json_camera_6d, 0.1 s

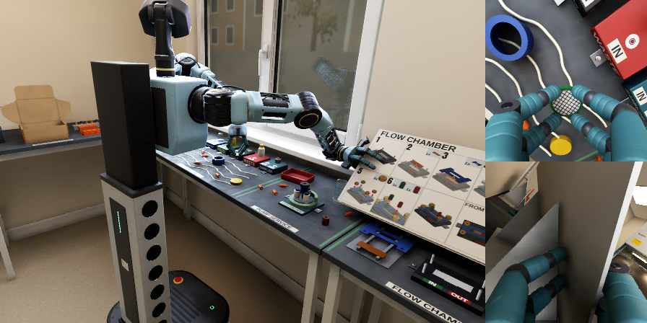R 443 8 966, 37 24 -90, -65 -62 -44, 0, tips 18 -6 130, 19 7 131, -19 7 131, -19 -6 130. L -25 -43 1324, -3 94 35, 100 0 8, 10, tips 19 13 130, 19 -13 130, -19 -12 130, -19 13 130. Base. Camera 505, 3 -94 -35
{"right": {"position": [0.443, 0.008, 0.966], "rotation": [0.663, -0.745, 0.071, -0.651, -0.621, -0.436], "gripper": 0.000, "thumb": [0.018, -0.006, 0.130], "index": [0.019, 0.007, 0.131], "middle": [-0.019, 0.007, 0.131], "ring": [-0.019, -0.006, 0.130]}, "left": {"position": [-0.025, -0.043, 1.324], "rotation": [-0.078, -0.351, 0.933, 0.997, -0.001, 0.083], "gripper": 0.010, "thumb": [0.019, 0.013, 0.130], "index": [0.019, -0.013, 0.130], "middle": [-0.019, -0.012, 0.130], "ring": [-0.019, 0.013, 0.130]}, "base": [0.000, 0.000, 0.000]}

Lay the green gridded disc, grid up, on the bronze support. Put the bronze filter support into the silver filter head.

{"right": {"position": [0.443, 0.008, 0.965], "rotation": [0.663, -0.745, 0.075, -0.652, -0.623, -0.432], "gripper": 0.000, "thumb": [0.019, 0.012, 0.121], "index": [0.019, -0.028, 0.104], "middle": [-0.019, -0.026, 0.105], "ring": [-0.019, 0.020, 0.115]}, "left": {"position": [-0.025, -0.043, 1.325], "rotation": [-0.078, -0.351, 0.933, 0.997, 0.000, 0.083], "gripper": 0.000, "thumb": [0.018, 0.008, 0.128], "index": [0.019, -0.004, 0.126], "middle": [-0.019, -0.003, 0.126], "ring": [-0.019, 0.004, 0.126]}, "base": [-0.001, -0.006, 0.000]}
